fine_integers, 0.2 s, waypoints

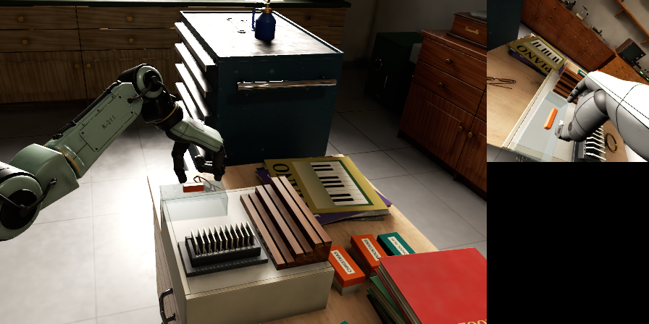R 492 431 230, 0 0 -100, 100 4 0, 40, tips 19 15 148, 20 97 150, 8 52 90, -13 49 79. Base. Camera 416 -412 771, 18 84 -51, 98 -16 7
49213,43081,22953,21742,22640,10,3991,1927,1549,14839,1969,9670,14990,775,5230,8968,-1331,4859,7942,0,0,0

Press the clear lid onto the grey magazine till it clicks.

47987,44493,22801,21900,22505,-20,4003,1941,1510,14838,1971,9702,14991,744,5252,8965,-1332,4858,7952,-5,0,1
